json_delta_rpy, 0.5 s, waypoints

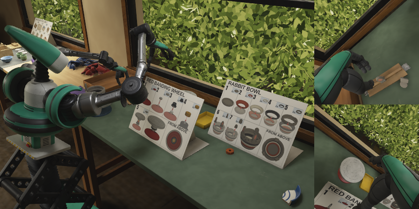R 581 -290 1153, 1 0 -100, 99 -12 1, 96, tips 15 -22 117, 21 117 119, 4 116 119, -13 117 115, -29 114 95. L 646 89 922, 0 1 -100, -99 17 1, 25, tips 15 -26 124, 23 -67 125, 6 -66 125, -10 -40 66, -21 -39 59. Base. Camera -593 -1348 1713, 65 61 -45, 66 -75 -6

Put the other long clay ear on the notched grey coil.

{"right": {"position": {"x": 0.2, "y": 0.1, "z": -0.4}, "thumb": {"thumb_x": -0.5, "thumb_y": -0.3, "thumb_z": -0.7}, "index": {"index_x": 0.5, "index_y": 2.5, "index_z": -2.8}, "middle": {"middle_x": 0.0, "middle_y": 0.0, "middle_z": -0.1}, "ring": {"ring_x": 0.1, "ring_y": -0.4, "ring_z": 0.6}, "little": {"little_x": 0.0, "little_y": 0.2, "little_z": 0.2}}, "left": {"position": {"x": 0.9, "y": -1.9, "z": -68.7}, "rotation": {"roll": -0.2, "pitch": -0.5, "yaw": 3.1}, "grip": 0.25, "thumb": {"thumb_x": 0.1, "thumb_y": -0.2, "thumb_z": 0.0}, "index": {"index_x": -0.1, "index_y": -0.2, "index_z": 0.5}, "ring": {"ring_x": 0.0, "ring_y": -0.1, "ring_z": -0.1}, "little": {"little_x": -0.3, "little_y": 0.4, "little_z": -0.6}}, "base": {"forward": 0.1, "left": 0.0, "turn_left": 0.0}}
